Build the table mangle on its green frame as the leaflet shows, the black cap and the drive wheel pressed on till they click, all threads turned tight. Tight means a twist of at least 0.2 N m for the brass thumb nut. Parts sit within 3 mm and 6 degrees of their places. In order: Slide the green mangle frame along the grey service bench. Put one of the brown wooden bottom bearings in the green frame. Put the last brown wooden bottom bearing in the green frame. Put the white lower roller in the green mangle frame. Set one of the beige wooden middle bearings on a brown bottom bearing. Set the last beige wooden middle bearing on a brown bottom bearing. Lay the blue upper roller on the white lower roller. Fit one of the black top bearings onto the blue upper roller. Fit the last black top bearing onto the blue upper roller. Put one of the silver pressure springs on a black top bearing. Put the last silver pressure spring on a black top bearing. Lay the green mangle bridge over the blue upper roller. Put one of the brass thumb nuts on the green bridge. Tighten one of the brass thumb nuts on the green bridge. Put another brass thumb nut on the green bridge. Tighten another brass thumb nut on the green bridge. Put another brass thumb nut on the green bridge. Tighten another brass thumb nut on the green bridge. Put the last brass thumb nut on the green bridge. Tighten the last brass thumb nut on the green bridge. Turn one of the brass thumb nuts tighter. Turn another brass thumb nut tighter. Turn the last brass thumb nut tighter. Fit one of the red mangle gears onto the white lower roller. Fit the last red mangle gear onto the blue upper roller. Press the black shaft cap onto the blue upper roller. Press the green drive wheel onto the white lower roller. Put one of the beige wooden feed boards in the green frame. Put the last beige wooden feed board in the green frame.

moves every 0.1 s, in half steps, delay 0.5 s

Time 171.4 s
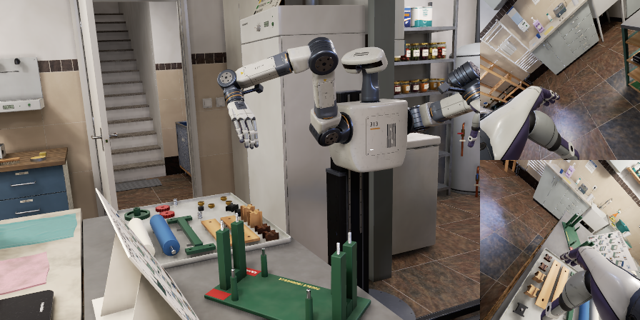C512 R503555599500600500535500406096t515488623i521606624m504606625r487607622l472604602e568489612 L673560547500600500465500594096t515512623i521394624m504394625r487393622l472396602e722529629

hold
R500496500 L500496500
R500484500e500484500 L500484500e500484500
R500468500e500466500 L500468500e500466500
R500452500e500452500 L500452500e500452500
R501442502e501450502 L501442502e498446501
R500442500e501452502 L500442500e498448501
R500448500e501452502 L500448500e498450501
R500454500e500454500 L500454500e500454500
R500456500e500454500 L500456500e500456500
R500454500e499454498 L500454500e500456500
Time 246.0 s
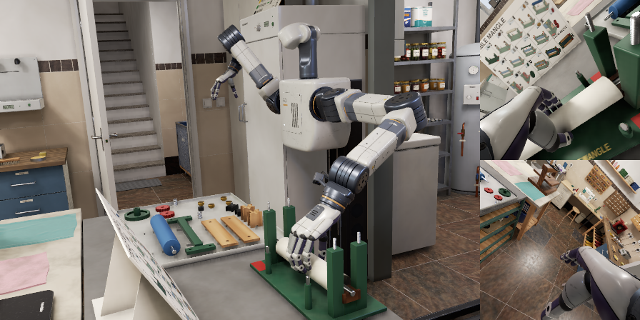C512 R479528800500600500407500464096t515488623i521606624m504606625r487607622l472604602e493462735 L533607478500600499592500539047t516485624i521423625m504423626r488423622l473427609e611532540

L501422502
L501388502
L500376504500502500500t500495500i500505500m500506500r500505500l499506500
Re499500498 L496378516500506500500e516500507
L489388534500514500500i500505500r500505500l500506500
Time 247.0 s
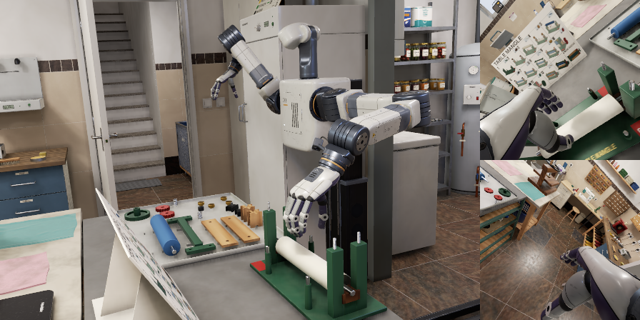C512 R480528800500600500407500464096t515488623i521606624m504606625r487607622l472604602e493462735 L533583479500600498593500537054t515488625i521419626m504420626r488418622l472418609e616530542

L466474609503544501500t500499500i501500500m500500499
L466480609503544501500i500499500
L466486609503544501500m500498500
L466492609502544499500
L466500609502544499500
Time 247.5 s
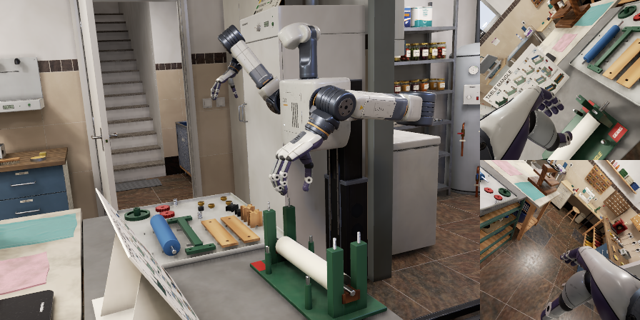C512 R479528800500600500407500464096t515488623i521606624m504606625r487607622l472604602e493462735 L527566499500600498599500510043t515483625i521425626m504425626r488424622l472422609e619530543

L465508608502544499500
L465514608503544501500
L468520608503544501500
L468526608501542502500
L468532608500542500500
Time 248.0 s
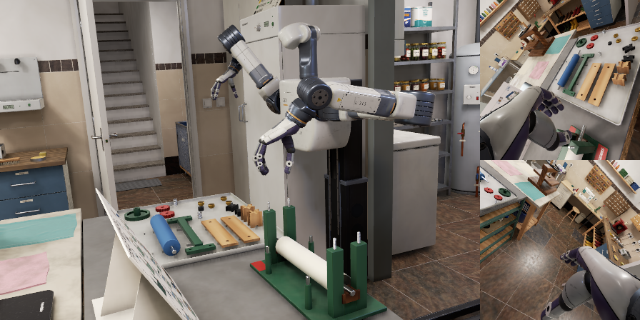C512 R479528800500600500407500464096t515488623i521606624m504606625r487607622l472604602e493462735 L520562523500600499597500478041t515481624i521425625m504425625r488424622l472422609e617530542

L468540608500542500500
Re499500498 L467546607502544499500e434504482
L467552607502544499500
L467556604502542499500
L469564603500540500500
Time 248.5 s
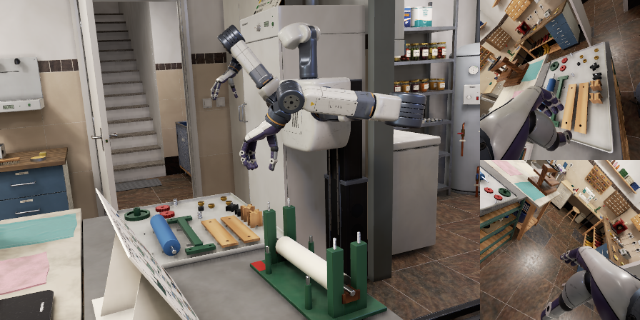C512 R479528800500600500407500464096t515488623i521606624m504606625r487607622l472604602e493462735 L512565552500600499581500441042t515482625i521425625m504425625r488424622l472422609e610530539

L471574598501538502500
L474578584501534502500
L484578553503522501500
L494570522
L500544504
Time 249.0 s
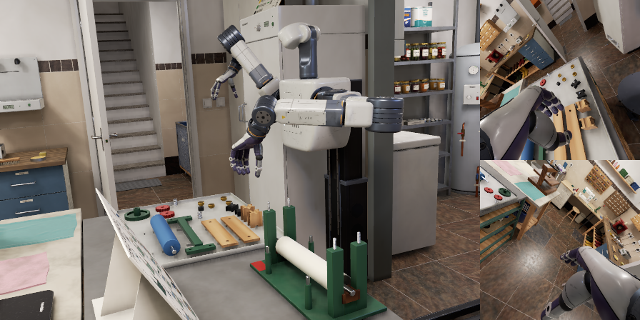C512 R479528800500600500407500464096t515488623i521606624m504606625r487607622l472604602e493462735 L504576577500600499555499417042t515482624i521425625m504425625r488424622l472422609e593532535

L500518500
L500502500
Le502492499
hold
hold
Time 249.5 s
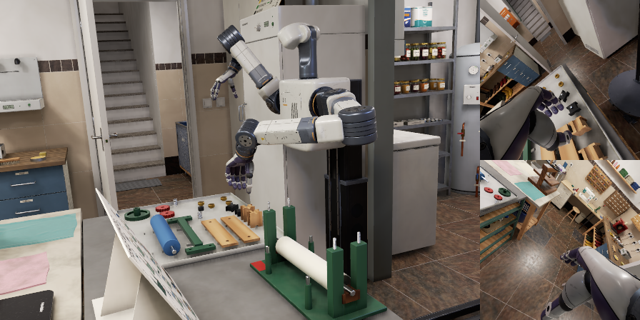C512 R479528800500600500407500464096t515488623i521606624m504606625r487607622l472604602e493463735 L499594594500600500534500406042t515482624i521425625m504425625r488424622l472422609e577539535

hold
hold
hold
L501502497
hold
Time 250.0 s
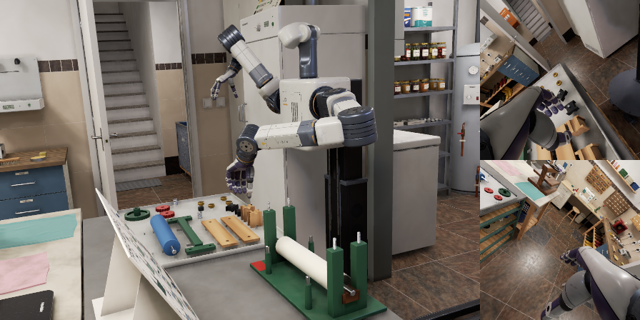C512 R479528800500600500407500464096t515488623i521606624m504606625r487607622l472604602e492462735 L499597594500600500535500406042t515482625i521425625m504425625r488424622l472422609e577538535

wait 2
L508520502
L516540507497500499500
L517552506
L512548505
L505544501
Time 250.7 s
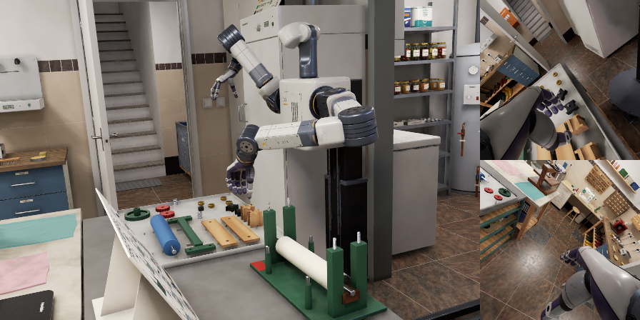C512 R479528800500600500407500464096t515488623i521606624m504606625r487607622l472604602e492462735 L499597594500600500535501406042t515482624i521425625m504425625r488424622l472422609e577538535

L503538501
L502526499
hold
L500502500
hold
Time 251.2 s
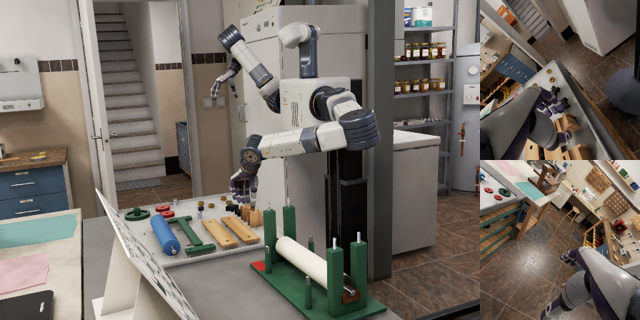C512 R479528800500600500407500464096t515488623i521606624m504606625r487607622l472604602e492462735 L502606595500600499535499406042t515482625i521425625m504425625r488424622l472422609e578541536

hold
Lt500494500i500505500m500505500r500505500l500506500
hold
Li500505500r500505500l500506500
Lt500495500i500505500m500505500r500505500l500505500
Lt500496500i500505500r500505500l500505500
Lt500496500i500505500m500505500r500505500l500505500
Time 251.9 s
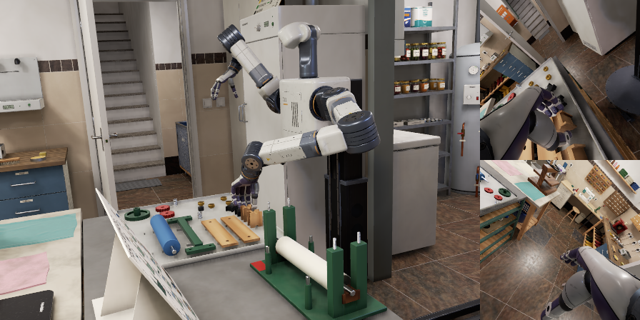C512 R479528800500600500407500464096t515488623i521606624m504606625r487607622l472604602e492462735 L502610595500600499535499406042t515482625i521425625m504425625r488424622l472422609e578543536

Lt500501500i500501500m500505500r500505500l500505500
Lt500498500i500501500m499500500r500506500l500504500
Lt500489497i500505498m500501499r500501500
Lt501479494i500510497m500502498r500501499
Lt502474491i500513496m501505498r500503499
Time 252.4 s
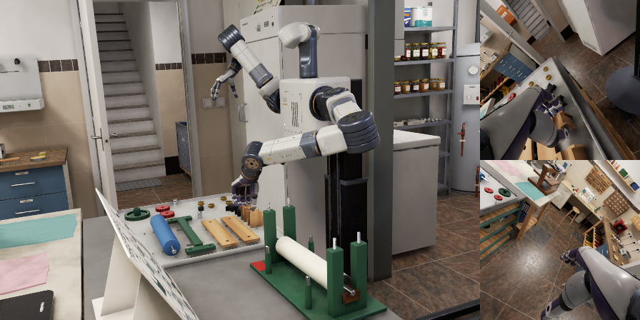C512 R479528800500600500407500464096t515488623i521606624m504606625r487607622l472604602e492462735 L502610595500600499535499406027t515474625i521432625m504432625r488432622l473431609e578543536

Lt501477492r500503499
Lt501478493
Lm500506498r500504499
hold
hold
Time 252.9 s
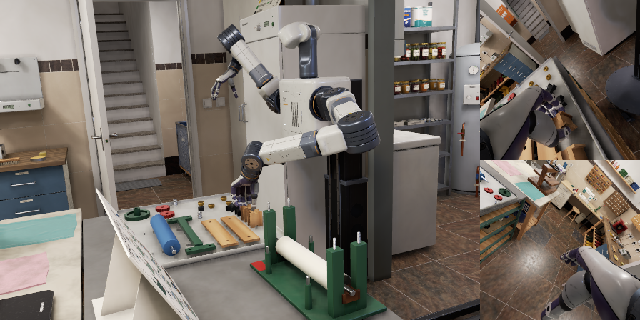C512 R479528800500600500407500464096t515488623i521606624m504606625r487607622l472604602e492462735 L502610595500600499535499406024t516473624i521434625m504434625r488435622l473437609e578543536

L500460496
L501424486500498500500
L506404458500490500500
L515414429500482500500
L518424411500472500500
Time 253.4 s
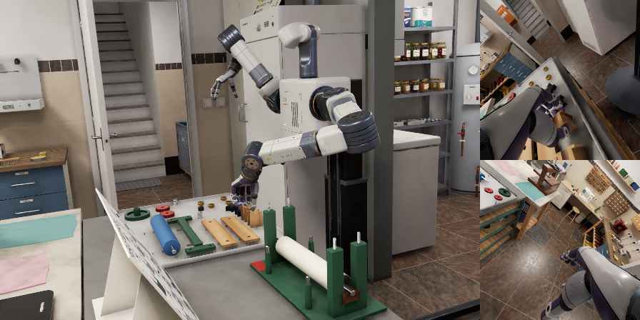C512 R479528800500600500407500464096t515488623i521606624m504606625r487607622l472604602e492462735 L502610595500600499535499406023t516472624i521433625m504434625r487435622l473437609e578543536

L518432407500466500500
L514444416502460499500
L513452426500458500500
L512460436500456500500
L510464441500456500500
